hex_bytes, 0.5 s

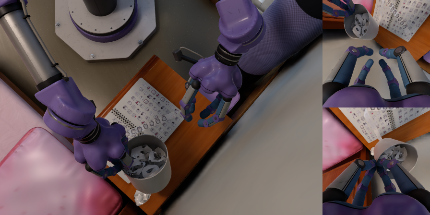R -121 857 -15, 26 88 -39, 85 -40 -35, 1, tips 0 -9 178, 11 2 179, 1 11 179, -10 0 178. L 91 830 115, -31 71 -63, -50 44 74, 31, tips 0 25 179, 26 0 179, 1 -25 179, -25 0 179. Camera 1050, -1 99 16, 100 1 0

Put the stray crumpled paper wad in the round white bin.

67782787E5ED57C6D4FFF800800800800800800800800800800800800800800800800800800D7A800800800800800800800800800800800800
